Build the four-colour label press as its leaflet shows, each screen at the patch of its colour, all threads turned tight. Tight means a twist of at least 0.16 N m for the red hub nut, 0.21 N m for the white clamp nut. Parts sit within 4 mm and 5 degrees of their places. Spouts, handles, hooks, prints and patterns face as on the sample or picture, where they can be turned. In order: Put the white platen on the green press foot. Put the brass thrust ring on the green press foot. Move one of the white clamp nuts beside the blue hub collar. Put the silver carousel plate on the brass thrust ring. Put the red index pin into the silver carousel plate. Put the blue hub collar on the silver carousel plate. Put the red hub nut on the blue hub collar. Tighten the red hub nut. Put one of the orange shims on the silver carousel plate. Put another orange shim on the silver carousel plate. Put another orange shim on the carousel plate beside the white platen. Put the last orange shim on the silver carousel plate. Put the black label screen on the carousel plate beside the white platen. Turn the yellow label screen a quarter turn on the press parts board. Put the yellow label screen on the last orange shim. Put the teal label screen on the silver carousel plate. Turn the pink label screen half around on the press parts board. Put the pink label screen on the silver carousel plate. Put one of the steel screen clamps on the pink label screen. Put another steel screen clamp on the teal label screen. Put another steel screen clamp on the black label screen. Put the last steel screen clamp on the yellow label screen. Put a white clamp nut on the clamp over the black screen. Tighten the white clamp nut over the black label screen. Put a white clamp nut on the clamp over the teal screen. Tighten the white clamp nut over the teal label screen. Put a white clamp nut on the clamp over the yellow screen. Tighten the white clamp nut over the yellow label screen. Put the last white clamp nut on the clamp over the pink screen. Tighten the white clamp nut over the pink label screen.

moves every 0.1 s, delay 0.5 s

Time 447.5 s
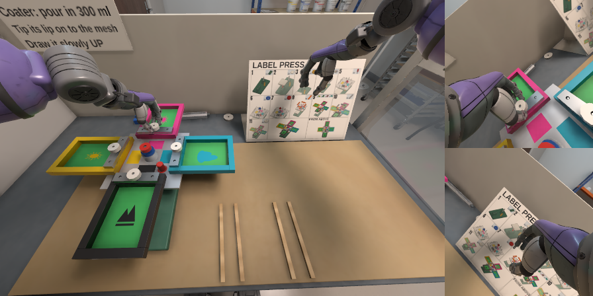C550 R568557364500600500470500595039t515520624i524573625m506574625r490540566e608512274 L443576340499600499477499403021t517471624i525436626m505436625r490459558e386512264 E498550

L499500501499552499500t495479493i497516495r500499500
L500500501499558499500t494478492i497517494m500510496
L500500500499557499500t493476492i498518494m500511496
L500499500499539499500t491475491
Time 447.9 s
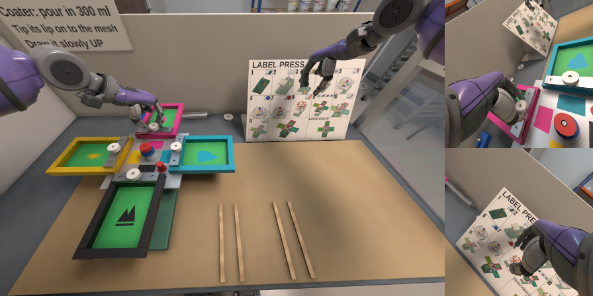C550 R568557364500600500470500595039t515520624i524573625m506574625r490540566e607511274 L443576341499600500429499430021t519472624i525435626m506436625r490458556e384516264 E497550

L500499500499517500500i498518494
Lt492475491m500509496
Lt491476491m500508496
Lt496482494i497514495m500506497
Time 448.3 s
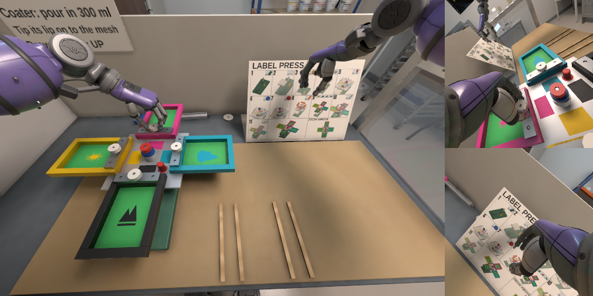C550 R568558365500600500470500595039t515520624i524573625m506574625r490540566e607512274 L443577341499600500400499493021t522472624i523434626m506437624r490457556e392527275 E497550

L499499499499500500500t497493498i499505499m500502499
Lt500501500i501500500m500499500
Li501499500
L499500499500499500500t500502500i500499500m501498500
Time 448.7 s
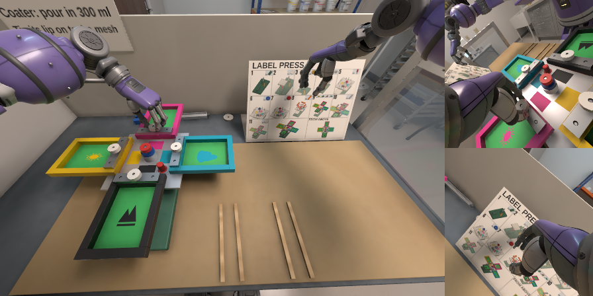C550 R568557365500600500470500595039t515520624i524573625m506574625r490540566e607512274 L443577341500600500404500528020t520472624i525434626m506438625r490457556e399528282 E497550

L499500499500482500500t500502500i499498500m501498500
L499500499500462501500t500504500i500497500m500496500e472495474
L499500499500452500500t500503500
L500500499500452499500t494498500i499506499m500502500r500503510
L501499500500467499500t495495500i499509499m501504500
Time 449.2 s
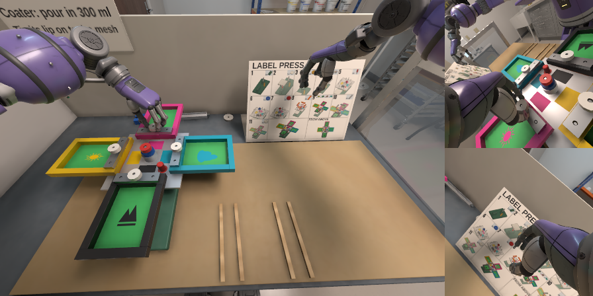C550 R568557365500600500470500595039t515520624i524573625m506574625r490540566e607512274 L443576341500600500404500528024t521473624i525432626m505436625r490457556e400528283 E497550

L501499500500485499500m500504500
L500500500500497499500t499500500i499502499m500501500
L500500500500502500500t501489497i499506498m500504498r500500499
L500500500500514500500t502476493i498513496m500510496r500500497e506499508
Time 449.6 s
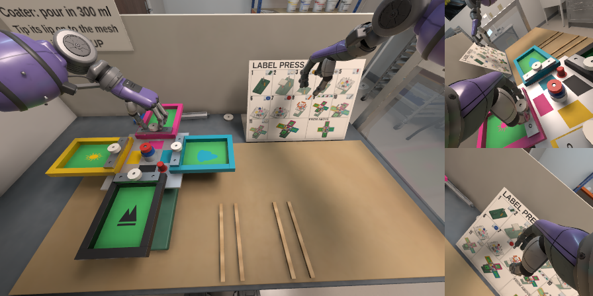C550 R568557364500600500470500595039t515520624i524573625m506574625r490540566e608511274 L443576341499600500401499485031t520477624i525429626m506432625r490457556e391527274 E498550

L500500501500527500500t503467487i497518494m499515493
L500500501500534499500r500500497
L500500500500536499500i497520493m500514494r500500497
L500499499500536500500t497469487
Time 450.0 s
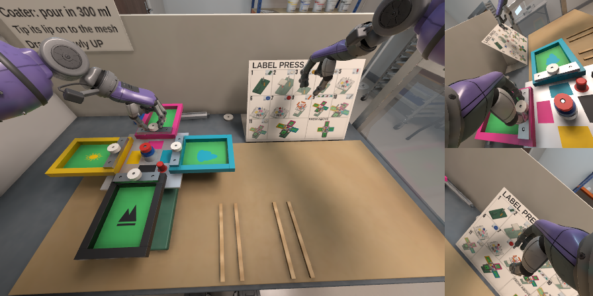C550 R568557364500600500470500595039t515520624i524573625m506574625r490540566e607511274 L443576341500600499410500456025t516475624i524435626m506435625r490460566e386526268 E497550

L500499498500536501500i498523492r500500497e527499526
L500499497499525501500t497472488i498523492m500510495
Lt495473490i498520494m500508496r500499497
L498499496500503500500t494474490i497519494
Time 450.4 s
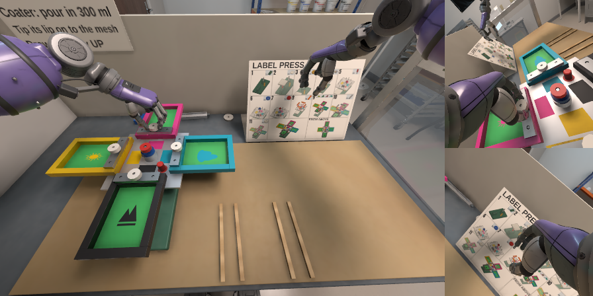C550 R568557364500600500470500595039t515520624i524573625m506574625r490540566e608511274 L443576341500600500401500487020t520471624i523434626m505438624r490460563e391527274 E498550

Lt493476491i496520493m500506497r500499498
Lt492478492i496520494r500499499
L498499497t496483495i497516496m501504498
Lt498493498i500506498m501502499
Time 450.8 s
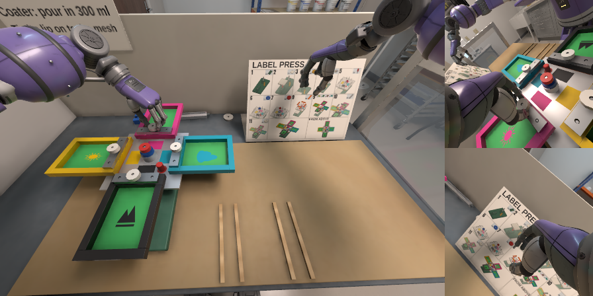C550 R568557364500600500470500595039t515520624i524573625m506574625r490540566e607511273 L443576342501600500405501531019t521471624i525433626m506440624r490459559e400527283 E497550

Lt501500500i501500500m501500500r500501501
Lt500501500i501499500m500499500
L498500498500498501500t500501500i500498500
L499500498500480501500t500501499i500497499m500499499
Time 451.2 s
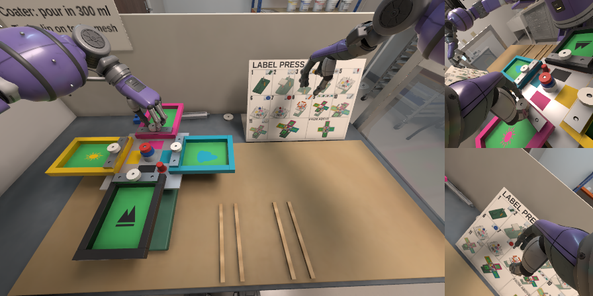C550 R568557364500600500470500595039t515520624i524573625m506574625r490540566e607511274 L443576342501600500405501533019t520470624i524432626m505440624r490458556e401528283 E497550

L499500498500460501500t500503500i500496500m500495500r500500501e468496470
L498500498500448501500t497504500i499498500m501493500r500501504
L499500499500447500500t494500501i499505500m502498501r500501509
L501499499500464499500t495496500i499508499m501499500
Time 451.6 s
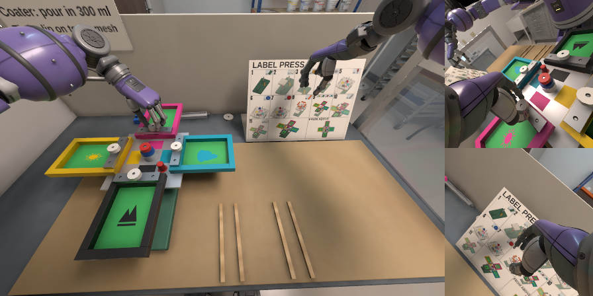C550 R568557364500600500470500595039t515520624i524573625m506574625r490540566e608511274 L443576341501600500406501533024t521473624i525431626m505437625r490459557e401528284 E497550

Li499508499m500499500
Lt499495500i499502500m500499500
L500500501501502500500t500495499i499503499m500503499
L500500500501513500500t502482495i499509497m500510497r500500497
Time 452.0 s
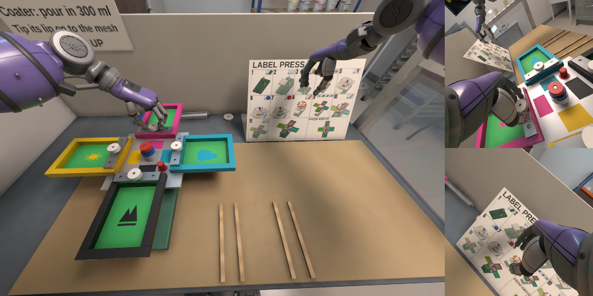C550 R568557364500600500470500595039t515520624i524573625m506574625r490540566e608511274 L443576341499600499403499477032t519477624i525428626m505432625r490460560e391526274 E498550

L500500501500526500500t503471489i498516495m499514495e513502517
L500500501500534499500t502471488i498517494m499512495r500500497
L500500501500537499500t499479493i498513496m500508497r500500497
L500500500500536500500t496477491i498515495m501508497r500500497
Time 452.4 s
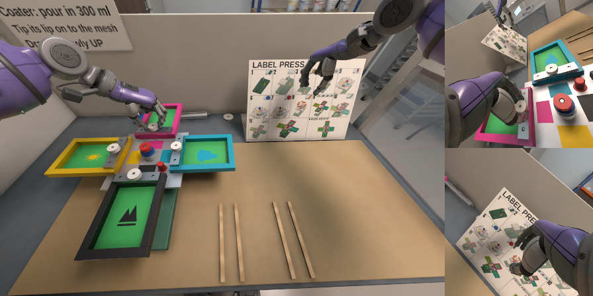C550 R568557364500600500470500595039t515520624i524573625m506574625r490540566e608511274 L443576341500600499410500457026t515474625i524434626m506431625r490460566e386525268 E497550

L500500499500535501500t494474490i497519494m501509496r500500497e527499527
L500500498500524501500t491472488i498521493m501510496r500500497
Li498521493
L498499497499503501500t488472488r500499497
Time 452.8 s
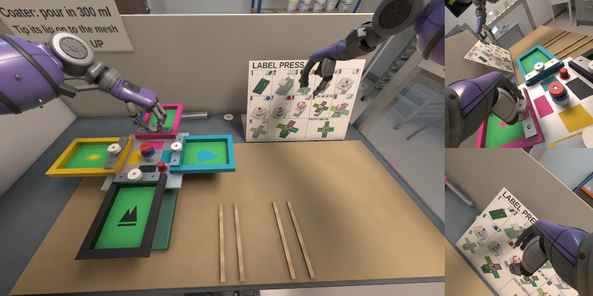C550 R568557364500600500470500595039t515520624i524573625m506574625r490540566e608511274 L443576341501600500400501493020t521470624i524433625m505436624r490460563e391527274 E497550

hold
Lt487472488
L498500497r500499499
hold
